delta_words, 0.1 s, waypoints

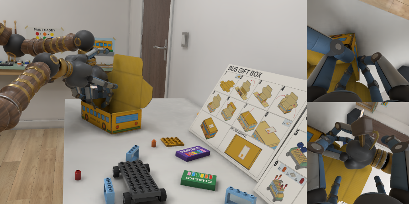R -228 184 1196, 38 21 90, 40 -92 5, 186, tips 0 -103 179, 103 0 179, 0 102 179, -103 0 179. L -220 326 1243, 19 98 8, -96 17 23, 12, tips 0 10 174, 27 -1 173, -1 -22 173, -11 1 174. Base. Camera 371, 1 23 97, 100 -6 0

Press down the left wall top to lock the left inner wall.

R left 1 down 19 near 1 cw 1 open 1t500500500i500500500m500500500r500500500 L right 1 tipaway 0 close 12t500489492i496505499m490514491r522497483 B500500499
